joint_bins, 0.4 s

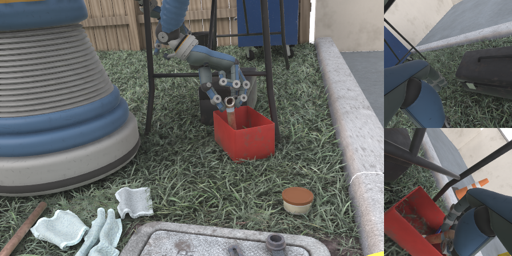R joints 68 22 33 89 19 73 -51, 532 -358 196, 1 -39 -92, 97 -21 10, 21, tips 25 52 197, 42 95 199, 12 104 199, -18 69 90. L joints 95 4 0 94 -3 37 -1, 654 289 312, 0 0 -100, -100 0 0, 154, tips 26 17 196, 37 -167 198, 7 -168 200, -22 -169 194. Torso joints 9. Camera -120 -1336 561, 43 83 -35, 87 -48 -8

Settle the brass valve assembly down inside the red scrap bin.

126 137 145 125 123 106 146 11 129 128 129 128 128 128 128 128 128 128 128 128 128 128 128 128 128 128 128 255 128 128 128 128 128 128 128 128 128 128 128 128 129
